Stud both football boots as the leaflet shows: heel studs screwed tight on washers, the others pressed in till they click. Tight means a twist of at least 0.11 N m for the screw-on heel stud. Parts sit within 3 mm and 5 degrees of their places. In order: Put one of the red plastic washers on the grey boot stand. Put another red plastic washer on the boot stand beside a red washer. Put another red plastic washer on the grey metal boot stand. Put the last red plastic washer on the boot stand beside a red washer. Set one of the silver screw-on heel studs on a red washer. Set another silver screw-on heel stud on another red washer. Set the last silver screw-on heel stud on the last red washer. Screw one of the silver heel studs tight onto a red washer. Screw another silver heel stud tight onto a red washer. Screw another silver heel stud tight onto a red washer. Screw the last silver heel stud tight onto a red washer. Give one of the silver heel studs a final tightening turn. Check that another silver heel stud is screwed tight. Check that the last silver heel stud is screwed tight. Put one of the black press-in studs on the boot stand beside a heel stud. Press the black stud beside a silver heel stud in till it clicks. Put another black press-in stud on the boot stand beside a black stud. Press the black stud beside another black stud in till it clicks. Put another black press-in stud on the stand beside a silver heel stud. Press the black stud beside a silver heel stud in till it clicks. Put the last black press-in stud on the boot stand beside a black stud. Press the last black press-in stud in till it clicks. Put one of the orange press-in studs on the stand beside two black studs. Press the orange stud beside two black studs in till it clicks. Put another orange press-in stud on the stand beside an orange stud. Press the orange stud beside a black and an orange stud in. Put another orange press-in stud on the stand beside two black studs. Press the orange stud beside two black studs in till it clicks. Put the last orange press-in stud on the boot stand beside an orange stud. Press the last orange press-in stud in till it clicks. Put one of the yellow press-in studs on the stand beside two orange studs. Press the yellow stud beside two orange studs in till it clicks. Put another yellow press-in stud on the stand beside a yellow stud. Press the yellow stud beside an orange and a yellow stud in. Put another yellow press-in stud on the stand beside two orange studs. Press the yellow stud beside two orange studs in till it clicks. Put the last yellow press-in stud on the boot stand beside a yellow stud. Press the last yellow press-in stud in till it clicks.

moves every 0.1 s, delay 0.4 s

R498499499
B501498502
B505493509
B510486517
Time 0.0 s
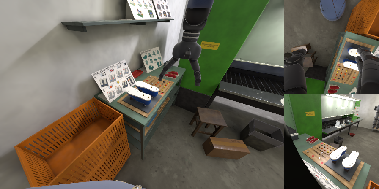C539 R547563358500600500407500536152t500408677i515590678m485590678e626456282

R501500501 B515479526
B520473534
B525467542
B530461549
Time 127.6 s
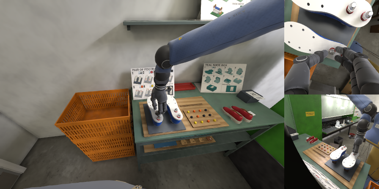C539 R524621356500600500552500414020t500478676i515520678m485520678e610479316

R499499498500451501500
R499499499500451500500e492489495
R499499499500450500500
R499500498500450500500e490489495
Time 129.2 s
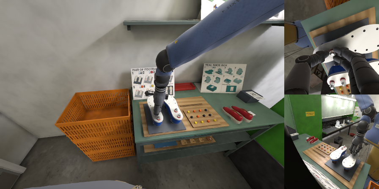C539 R525623355500600500530500595010t500482677i515514679m485515678e595463310

R498500500500551500500t500515495i500489496m500492496e511514507
R498499500500551499500t500514494i500489496m500491496
R499499500500550499500
R499499501500550500500e512514505
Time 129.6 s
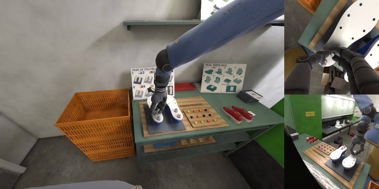C539 R524623355500600500580500561007t500483677i515512678m485512679e599467312

R500499500500550500500
R500498500500551499500
R500499500500551499500e510513505
R499499500500550500500
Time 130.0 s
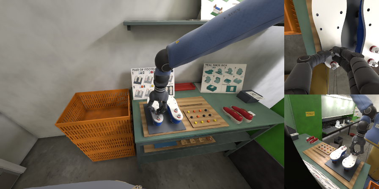C539 R524624356500600500599500490004t500485676i515511678m485512678e604473315

R499498499500550500500e510513504
R500498499500550500500
R500499499500549499500
R500499499500548499500e507512504
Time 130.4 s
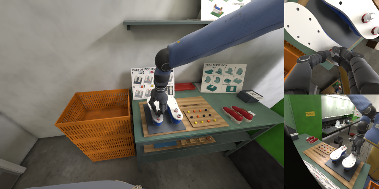C539 R524623356500600500566500424004t500485676i515511678m485512678e608478316

R499498499500548500500
R499498499500549500500e508512503
R499498499500549500500
R499498498500548499500
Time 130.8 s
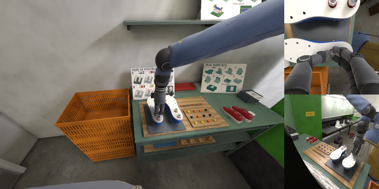C539 R525623356500600500498500400004t500485676i515511678m485512678e613484318

R499498498500548500500e507511503
R499499498500548500500
R499498498500548500500
R499498498500548500500e507512502
